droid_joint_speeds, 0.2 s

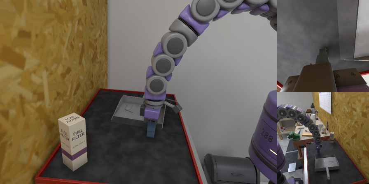R joints 5 19 8 21 -14 12 11, 564 -120 12, 0 1 -100, -33 -95 -1, 0. Torso joints 248. Camera 703 461 427, -13 -92 -38, -99 11 6

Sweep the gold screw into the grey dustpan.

[0.10, 0.00, 0.03, 0.00, -0.07, 0.00, -0.10, 1.00, 0.000]
